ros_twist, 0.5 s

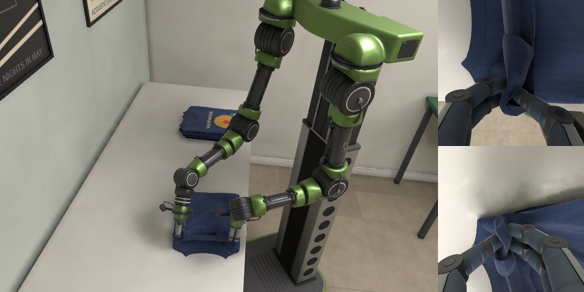R 554 44 50, 5 -3 -100, -46 -89 1, 2, tips 0 -16 144, 12 3 146, -12 2 147. L 359 133 51, 6 -3 -100, -47 -89 0, 2, tips 0 6 145, 12 -12 147, -12 -13 146. Base. Camera 813 953 1175, -33 -73 -59, -93 37 5

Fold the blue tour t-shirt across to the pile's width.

right_twist: {linear: {x: 0.000, y: -0.001, z: -0.005}, angular: {x: 0.00, y: 0.00, z: 0.00}}
right_gripper: {position: 0.000}
right_thumb: {thumb_x: 0.000, thumb_y: 0.000, thumb_z: 0.000}
right_index: {index_x: 0.000, index_y: 0.000, index_z: 0.000}
right_middle: {middle_x: 0.000, middle_y: 0.000, middle_z: 0.000}
left_twist: {linear: {x: 0.000, y: -0.001, z: -0.004}, angular: {x: 0.00, y: 0.00, z: 0.00}}
left_gripper: {position: 0.000}
left_thumb: {thumb_x: 0.000, thumb_y: 0.000, thumb_z: 0.000}
left_index: {index_x: 0.000, index_y: 0.000, index_z: 0.000}
left_middle: {middle_x: 0.000, middle_y: 0.000, middle_z: 0.000}
cmd_vel: {linear: {x: 0.000, y: 0.000}, angular: {z: 0.000}}
